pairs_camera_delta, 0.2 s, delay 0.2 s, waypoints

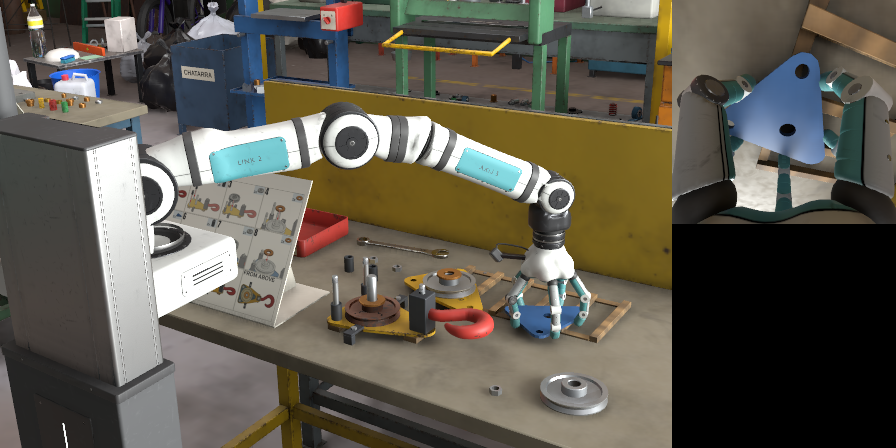R 405 177 1776, 4 93 35, 95 -14 27, 107, tips 0 -63 147, 64 -18 147, 36 49 147, -36 50 147, -65 -17 146. Base. Camera 833, -4 -93 -35

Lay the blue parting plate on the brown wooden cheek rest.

position x=+2 y=+1 z=+0 rotation rx=+0.0 ry=+0.1 rz=-0.1 grip=+17 thumb thumb_x=+0 thumb_y=-13 thumb_z=-1 index index_x=+9 index_y=-3 index_z=+0 middle middle_x=+8 middle_y=+10 middle_z=-1 ring ring_x=-7 ring_y=+10 ring_z=-1 little little_x=-8 little_y=-2 little_z=-1 | base forward=+0 left=+1 turn_left=+0.0
